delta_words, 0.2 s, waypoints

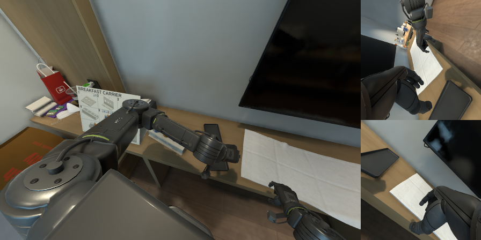R 376 578 111, 7 98 19, 35 -21 91, 27, tips 12 12 105, 12 67 106, 5 37 62, -8 34 55, -18 33 50. L 185 477 223, 8 89 45, -99 0 16, 39, tips 12 -14 104, 17 -65 105, 3 -65 105, -10 -65 102, -23 -67 92. Base. Camera 657, 0 74 67, 100 0 0

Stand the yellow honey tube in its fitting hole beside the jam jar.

done
